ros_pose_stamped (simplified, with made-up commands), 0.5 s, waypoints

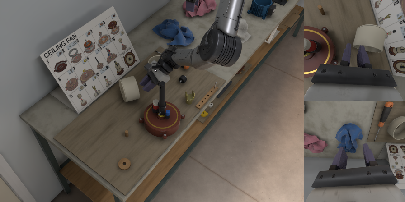R 60 -55 247, 0 0 -100, 67 74 0, 45. L 379 248 113, 72 6 -69, 16 -99 7, 20. Base. Camera 615 1105 1105, -19 -60 -78, -96 30 0
right_pose: {position: {x: 0.0601, y: -0.0553, z: 0.2474}, orientation: {x: 0.360, y: 0.933, z: 0.001, w: 0.002}}
right_gripper: {position: 0.0452}
left_pose: {position: {x: 0.3789, y: 0.2481, z: 0.1135}, orientation: {x: 0.915, y: 0.086, z: 0.394, w: 0.002}}
left_gripper: {position: 0.0199}
base: {forward: 0.0000, left: 0.0000, turn_left: 0.000}

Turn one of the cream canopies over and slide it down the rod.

right_pose: {position: {x: 0.0604, y: -0.0559, z: 0.2478}, orientation: {x: 0.360, y: 0.933, z: 0.000, w: 0.002}}
left_pose: {position: {x: 0.3963, y: 0.2359, z: 0.1469}, orientation: {x: 0.900, y: 0.365, z: 0.230, w: 0.070}}
left_gripper: {position: 0.0687}
